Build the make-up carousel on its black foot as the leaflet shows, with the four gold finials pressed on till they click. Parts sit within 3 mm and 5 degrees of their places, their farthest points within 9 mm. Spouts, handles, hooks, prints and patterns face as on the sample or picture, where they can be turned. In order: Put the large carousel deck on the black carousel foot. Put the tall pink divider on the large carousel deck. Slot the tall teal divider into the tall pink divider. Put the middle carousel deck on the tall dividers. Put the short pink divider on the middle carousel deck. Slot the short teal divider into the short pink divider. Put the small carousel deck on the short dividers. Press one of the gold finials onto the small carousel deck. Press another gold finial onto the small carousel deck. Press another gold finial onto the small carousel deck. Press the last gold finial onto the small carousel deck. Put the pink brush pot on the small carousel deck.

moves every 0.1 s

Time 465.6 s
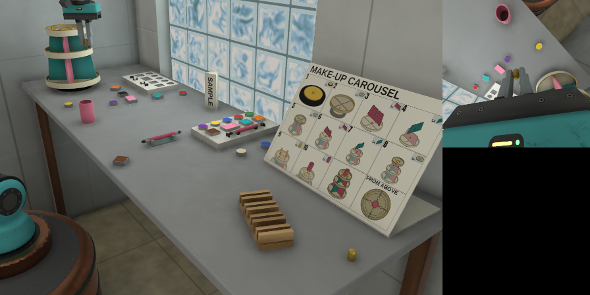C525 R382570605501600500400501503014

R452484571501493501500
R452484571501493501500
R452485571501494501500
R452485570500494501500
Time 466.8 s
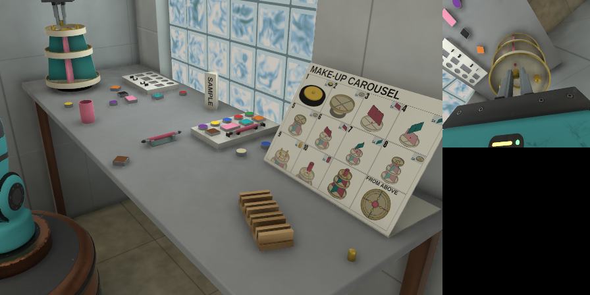C525 R345563657500600500401500486014

hold
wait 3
R502499498
hold
hold
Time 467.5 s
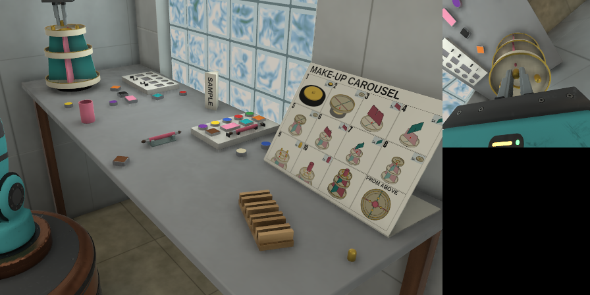C525 R346563657500600500401500486014

hold
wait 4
R501502496
R501505493
R501507493
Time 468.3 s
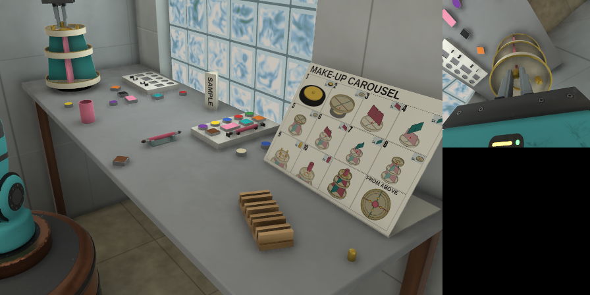C525 R346564657500600500401500486014

R500505495
R500504498
R500504499
R500504499
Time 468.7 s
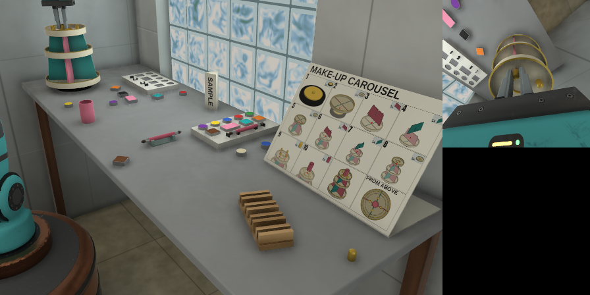C525 R346566656500600500401500486014

R500504498
R500504498
R500503499
R501502499
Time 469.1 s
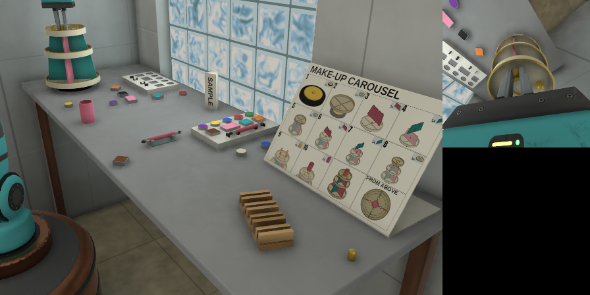C525 R346568656500600501401500486014

hold
hold
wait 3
R500500498
R500501498
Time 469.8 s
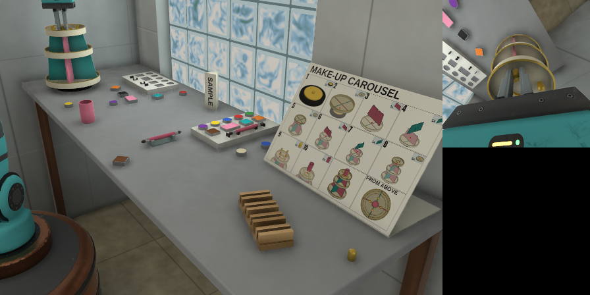C525 R346569656500600500401500486014

R500503498
R500505499
R500506499
R500509499
R500511499
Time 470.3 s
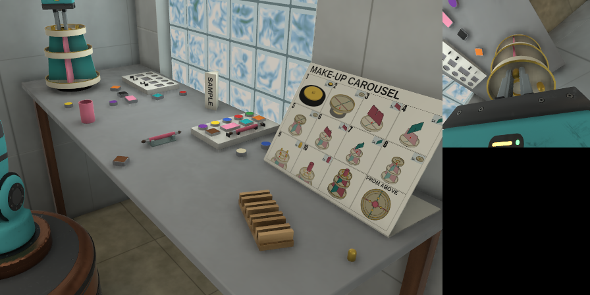C525 R346569656500600501401500486014

R500513499
hold
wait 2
R500505499
R500500499499500500510
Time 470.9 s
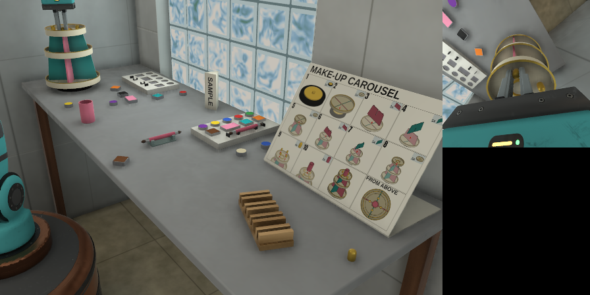C525 R346569656500600501401500486014

R500498499499500500509
hold
hold
R500496498
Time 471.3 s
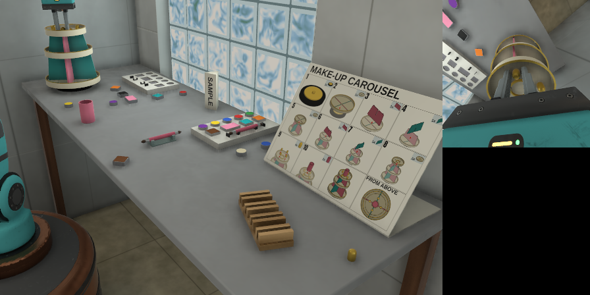C525 R346569656500600500401500486023

R500489498
R502480496
R507476489
R515478478
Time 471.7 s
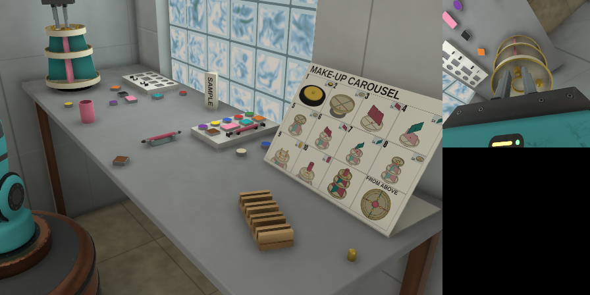C525 R346565655500600500401500486023

R527488461
R537496446500500500508
R545503436
R548506432
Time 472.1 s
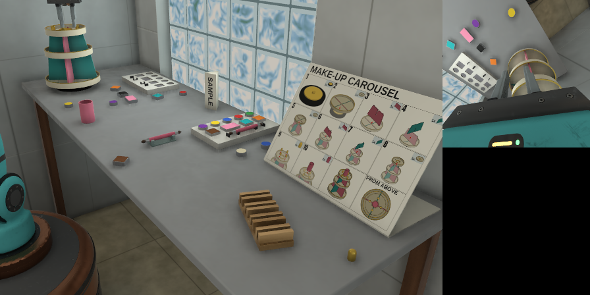C525 R357562640500600500401500486031

R550509432
R551510432
R551511432
R551511433
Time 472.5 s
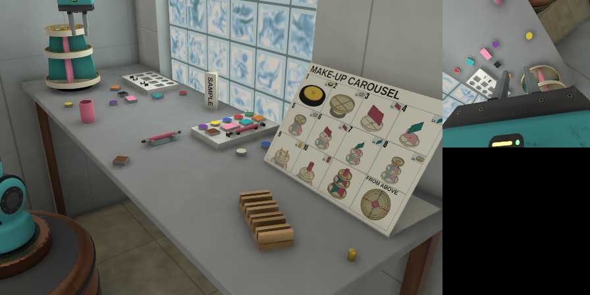C525 R377566615500600501401500486031

R552511433
R552511433
R552512433
R552512433
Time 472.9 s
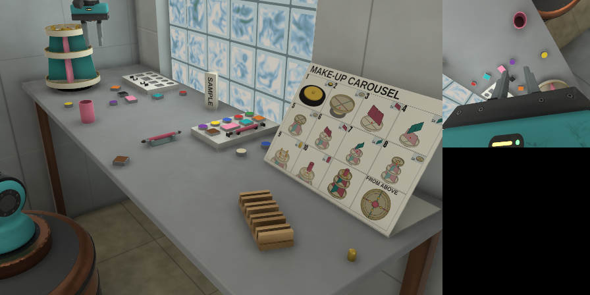C525 R395570593499600501401499486031

R553512434
R553512434
R553513434
R553513434
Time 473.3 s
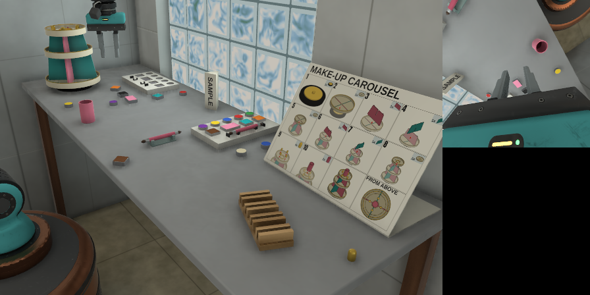C525 R410574574499600501401499486031

R553513434
R553513434
R553513433
R553512433
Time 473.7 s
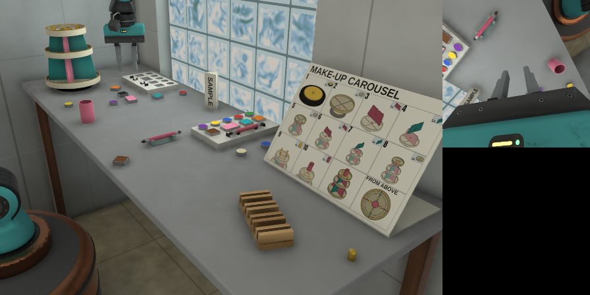C525 R431580550499600501401500486031

R554512434
R554512434
R554513434
R554514434
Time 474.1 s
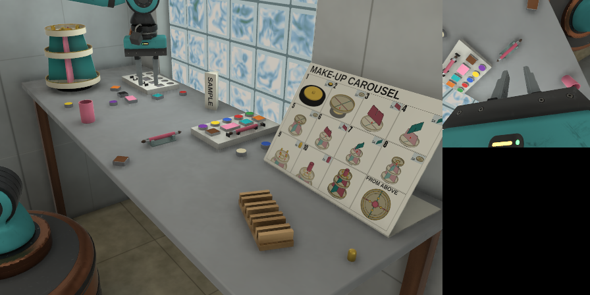C525 R449584528500600501401500486031

R553514434
R554513434
R553513434
R553513434
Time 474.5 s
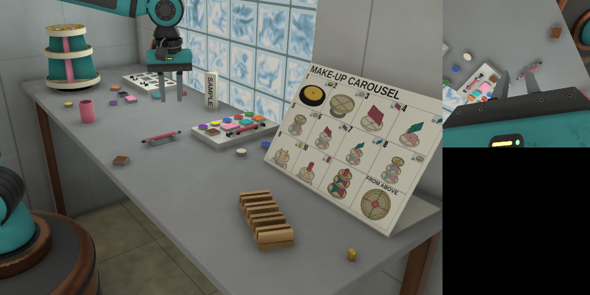C525 R467589507500600501401500486031

R553514434
R554513434
R554513434
R553513434498500500500
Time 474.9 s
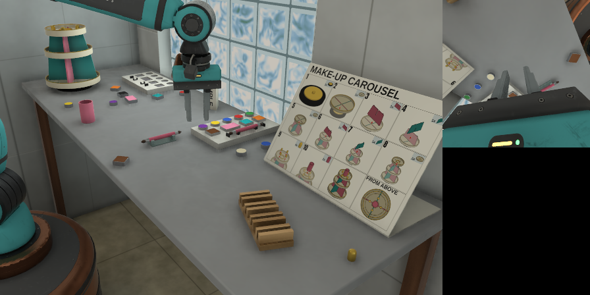C525 R485593485500600501401500486031

R553513434
R553513434
R554514435
R554514435
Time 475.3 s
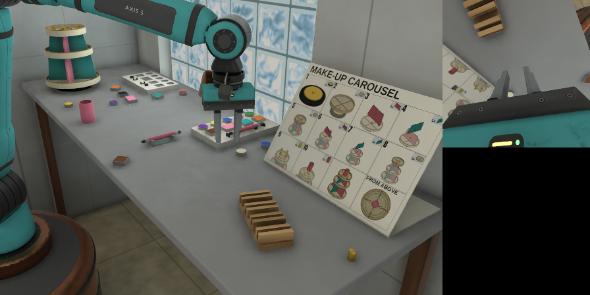C525 R503598463499600500401499486031

R554514435
R553514434
R553514434
R553514434
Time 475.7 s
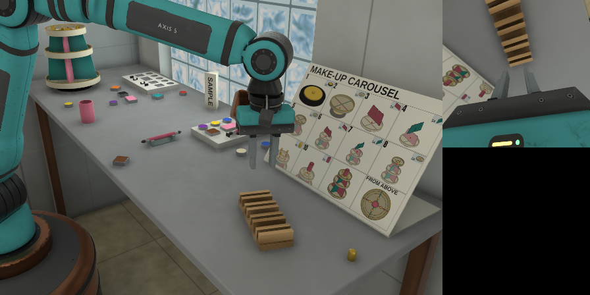C525 R522603442499600500401499486031

R554513435
R553513436
R553513436
R552514436
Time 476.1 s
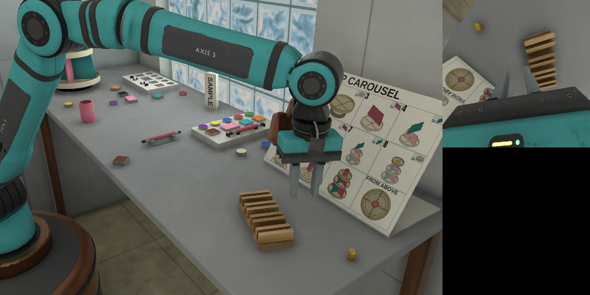C525 R540607420499600500401499486031

R550516438
R546517443
R536518456
R525517471
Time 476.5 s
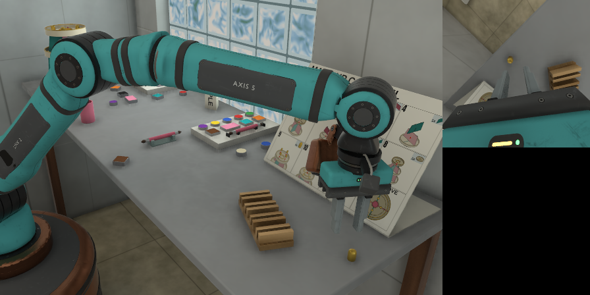C525 R556614402499600500401499486031

R512512486
R504505494
hold
hold
hold
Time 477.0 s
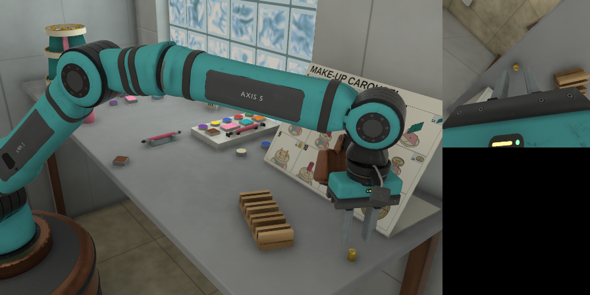C525 R558616400500600499401500486031

hold
hold
R498498500
hold
R498498501
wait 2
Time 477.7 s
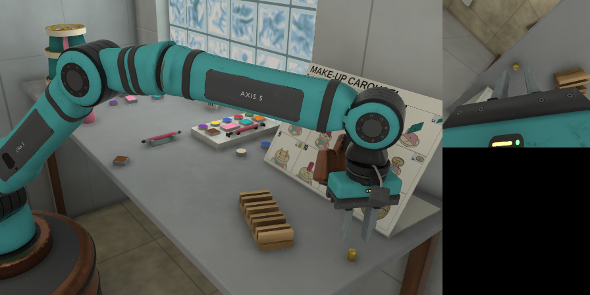C525 R558616400500600499401500486031

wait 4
R499505500
R499512500501500499500
R499518500
R499520500
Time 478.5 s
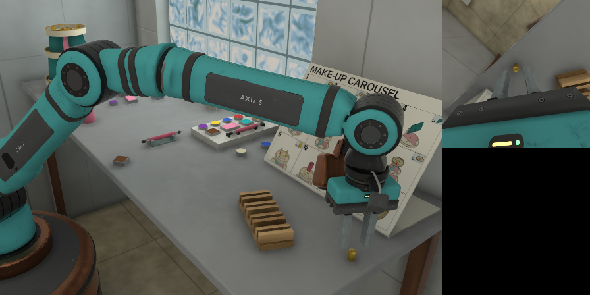C525 R558619400500600500401500486031

R499518500
R499516500
R499510500
hold
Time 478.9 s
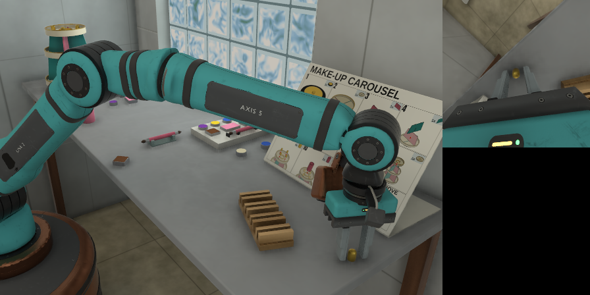C525 R558625400500600500401500486031

R499500500
hold
R499499499500500500469
hold
hold
